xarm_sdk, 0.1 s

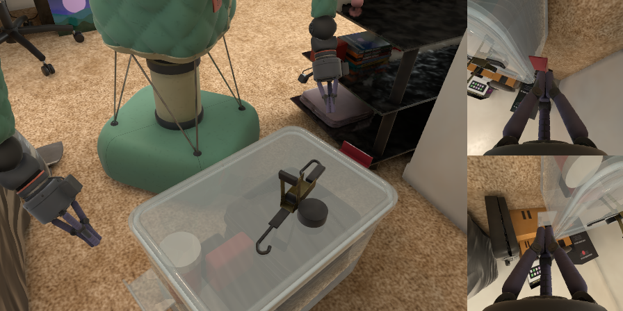R 137 -651 361, 65 -2 -76, 0 100 -3, 2. L 519 -6 356, 32 -56 -76, 10 82 -56, 2. Camera 565 -997 1014, -25 70 -67, 94 34 0
right.set_servo_cartesian([136.6, -650.7, 360.9, -177.8, 40.3, -178.8])
right.set_gripper_position(16)
left.set_servo_cartesian([518.8, -6.0, 355.9, -143.7, 18.8, -173.9])
left.set_gripper_position(16)

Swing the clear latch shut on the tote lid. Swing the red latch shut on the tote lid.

right.set_servo_cartesian([128.0, -661.8, 318.0, -177.8, 42.3, -178.8])
right.set_gripper_position(0)
left.set_servo_cartesian([521.7, -4.4, 317.3, -141.2, 19.9, -172.9])
left.set_gripper_position(0)
